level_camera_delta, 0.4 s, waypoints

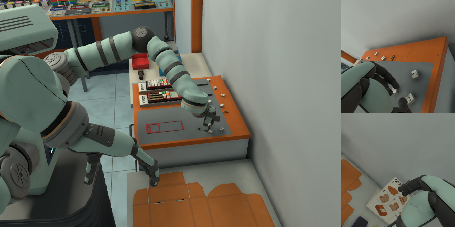R -91 359 317, 0 100 0, 100 0 3, 81, tips 13 -10 103, 18 89 104, 3 90 105. L 117 722 870, 5 100 -2, -44 0 -90, 11, tips 14 -23 91, 14 -56 92, 5 -36 62. Base. Camera 1666, -2 60 80, 100 4 0

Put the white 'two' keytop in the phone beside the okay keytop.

R500500500 L500520498500499500501t500500500i501500500m500500500 B500500500
